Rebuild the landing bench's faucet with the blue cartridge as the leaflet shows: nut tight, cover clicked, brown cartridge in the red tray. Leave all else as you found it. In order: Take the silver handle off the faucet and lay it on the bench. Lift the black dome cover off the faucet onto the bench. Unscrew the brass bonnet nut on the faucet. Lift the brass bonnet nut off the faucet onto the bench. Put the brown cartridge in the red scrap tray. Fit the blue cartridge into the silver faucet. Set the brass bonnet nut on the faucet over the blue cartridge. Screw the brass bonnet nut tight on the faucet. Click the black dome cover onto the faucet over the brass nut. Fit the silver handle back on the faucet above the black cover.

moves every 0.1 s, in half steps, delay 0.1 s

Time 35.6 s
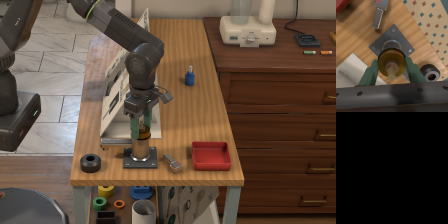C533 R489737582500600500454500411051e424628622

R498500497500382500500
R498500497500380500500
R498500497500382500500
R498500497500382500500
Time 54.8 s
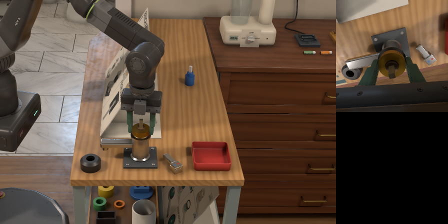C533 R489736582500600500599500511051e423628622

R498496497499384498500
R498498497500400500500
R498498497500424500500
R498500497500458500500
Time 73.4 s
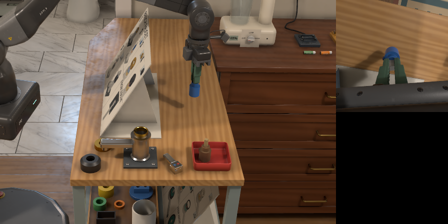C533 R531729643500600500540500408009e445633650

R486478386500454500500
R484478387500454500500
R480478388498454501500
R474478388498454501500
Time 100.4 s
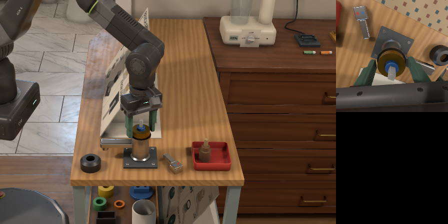C533 R488737582500600500419500441062e429621620

R499502498500400500500
R499502498500388500500
R499502498500382500500
R499500498500380500500
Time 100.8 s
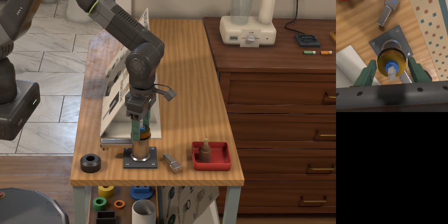C533 R489737582500600500486500401062e429621620

R498500497500380500500
R498502497500382500500
R498502497500382500500
R499502498500380500500
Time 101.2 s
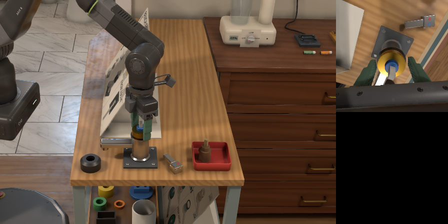C533 R488737582500600500567500426062e428621620

R499502498500380500500
R499502498500382500500
R499500498500382500500
R499500498500384500500
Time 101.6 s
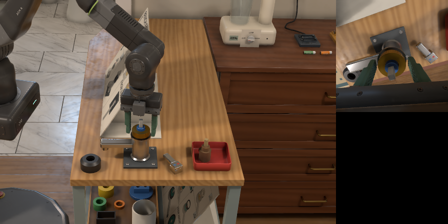C533 R489737582500600500600500504062e429621620

R498502497500400500500
R498502497500422500460
R498502497500456500460
R499500498500486500460
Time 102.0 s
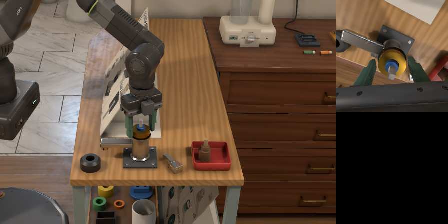C533 R489737582500600500582500558062e429621620

hold
R499502498500500500500
R496502498500500500460
R496502498500500500490
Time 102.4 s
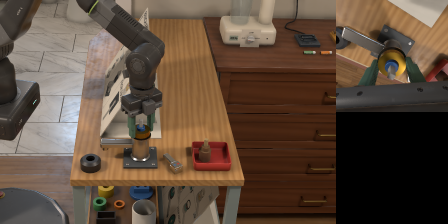C533 R489737582500600500581500558051e429621620

R496502498500500500490
R496502498500500500490
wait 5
R496502498500540500500
R496502498500580500500
R496502498500604500500
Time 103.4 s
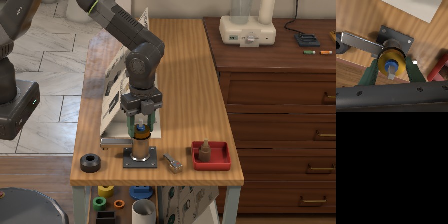C533 R489737582500600500591500542051e429621620

R497502500500614500500
R499502498500620500500
R499502498500620500500
R499502498500618500500
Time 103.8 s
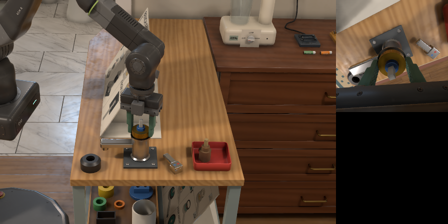C533 R488737582500600500592500461051e429621620

R499502498500618500500
R499502498500620500500
R499502498500620500500
R499502498499620498500
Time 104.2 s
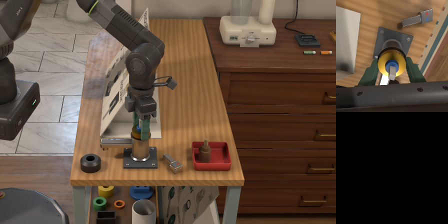C533 R488737582500600500518500402051e429621620

R500502497499618498500
R500502497499618498500
R499502496500616500500
R499502496500600500500
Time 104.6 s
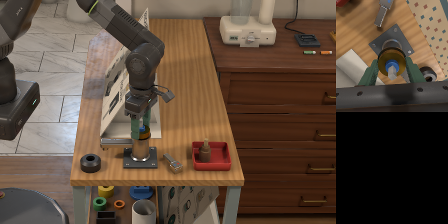C533 R488737582500600500445500416051e429621620

R499502496499578498511
R499502496499544498500
hold
R499502496500502500500
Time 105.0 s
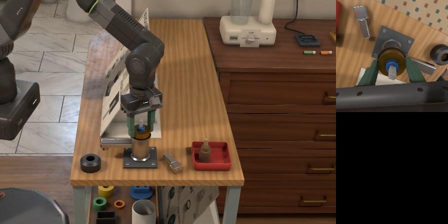C533 R488737582500600500413500451051e429621620

hold
hold
R497500500500492500500
R497500500500462500500
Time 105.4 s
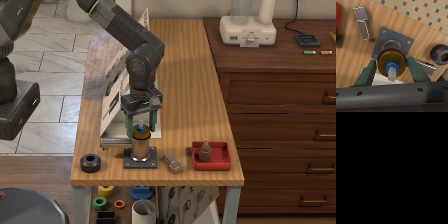C533 R489737582500600500413500450062e429621619

R499502498500426500500
R498502497500402500500
R498502497500390500500
R499500498500386500500
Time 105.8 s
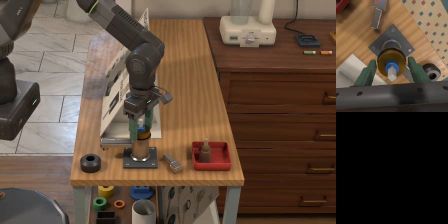C533 R488737582500600500453500412062e429621620

R499500498500384500500
R499502498500384500500
R498502497500384500500
R499502498500386500500
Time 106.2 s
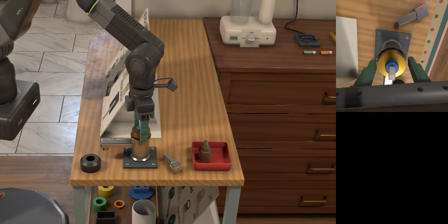C533 R489737582500600500546500411062e429621620

R499502498500386500500
R499502498500384500500
R498500497500384500500
R498500497500384500500
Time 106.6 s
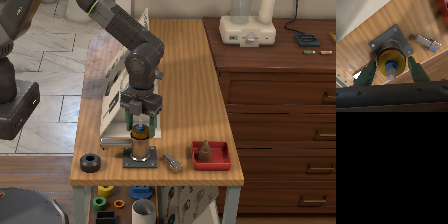C533 R489737582500600500597500476062e429621620

R499502498500384500500
R499502498500384500500
R499502498500388500500
R498500497500404500500
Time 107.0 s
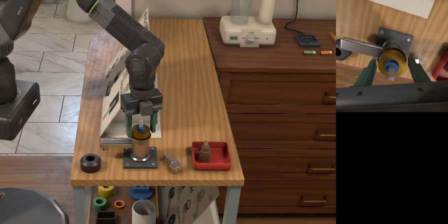C533 R489737582500600500583500556062e429621620

R498500497500426500460
R499502498500458500460
R499502498500486500460
hold
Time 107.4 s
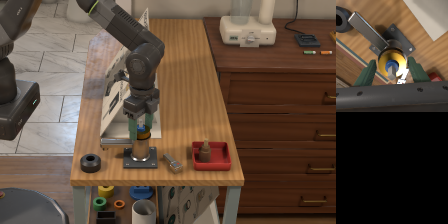C533 R489737582500600500558500581062e429621620

R498500497500500500460
R498500497500500500490
R498500497500506500490
R498500497500536500490
R498500497500570500500
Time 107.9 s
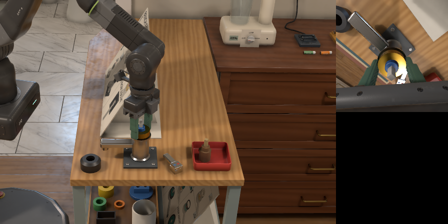C533 R489737582500600500562500579051e429621620

R498500497500592500500
R498500497500604500500
R498500497500608500500
R498500497500608500500
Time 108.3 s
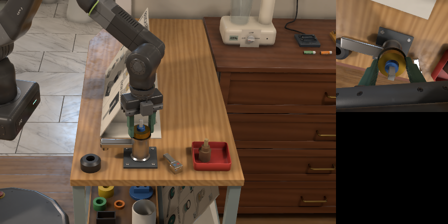C533 R489737582500600500598500521051e429621620

R499500498500608500500
R499500498499610498500
R499500498499610498500
R499500498500608500500
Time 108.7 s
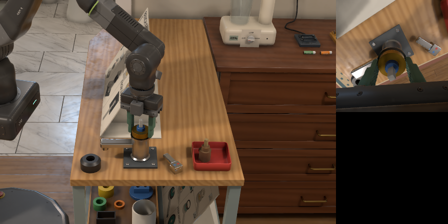C533 R488737582500600500583500444051e429621620

R498500497499608498500
R498500497499608498500
R498500497499602498500
R498500497499594498500
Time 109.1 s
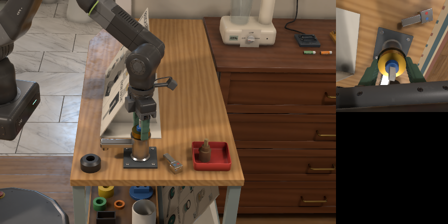C533 R488737582500600500528500404051e429621620

R499500496499584498500
R500500497500572500500
R500500497500558500500
R498502497500546500500
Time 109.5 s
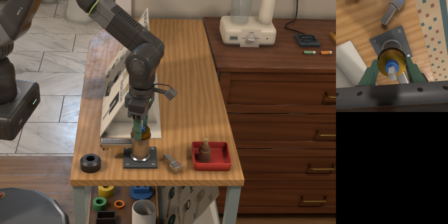C533 R489737582500600500469500405051e429621620

R498502497500528500500
hold
hold
R498502497500502500516
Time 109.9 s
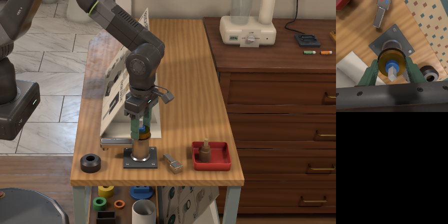C533 R489737582500600500450500413051e429621619

hold
hold
hold
hold
hold
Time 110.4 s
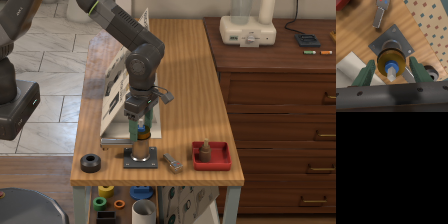C533 R488737582500600500449500414067e429621619

R499498498
R497480500500498500500
R490464500500496500513
R464470506500488500500
R432488511500478500500
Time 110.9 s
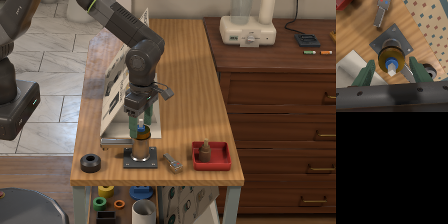C533 R487732582500600500451500413067e424618621

R408510512500470500500
R395526510500464500500
R392542499500462500500
R397550483500464500500
